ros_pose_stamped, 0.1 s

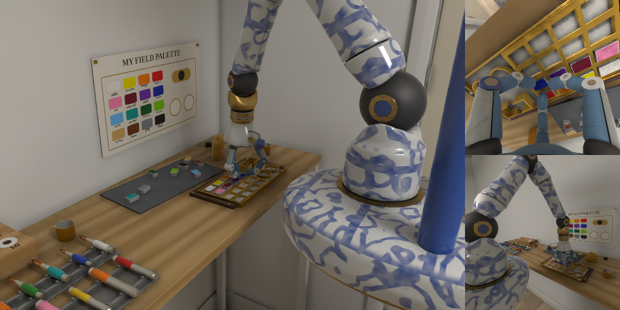R 428 -97 20, 0 0 -100, 87 49 0, 24, tips 0 -21 133, 16 9 133, -19 11 133. Base. Camera -77 761 474, 49 -79 -37, -85 -53 1
pose: {position: {x: 0.4275, y: -0.0974, z: 0.0199}, orientation: {x: 0.505, y: 0.863, z: 0.000, w: 0.001}}
gripper: {position: 0.0244}
thumb: {thumb_x: 0.0000, thumb_y: -0.0206, thumb_z: 0.1329}
index: {index_x: 0.0156, index_y: 0.0094, index_z: 0.1328}
middle: {middle_x: -0.0188, middle_y: 0.0109, middle_z: 0.1333}
base: {forward: 0.0000, left: 0.0000, turn_left: 0.000}

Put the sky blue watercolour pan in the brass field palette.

pose: {position: {x: 0.4420, y: -0.0925, z: 0.0318}, orientation: {x: 0.503, y: 0.864, z: -0.002, w: 0.000}}
gripper: {position: 0.0264}
thumb: {thumb_x: 0.0000, thumb_y: -0.0207, thumb_z: 0.1330}
index: {index_x: 0.0176, index_y: 0.0105, index_z: 0.1328}
middle: {middle_x: -0.0193, middle_y: 0.0110, middle_z: 0.1333}
base: {forward: 0.0001, left: 0.0000, turn_left: 0.000}
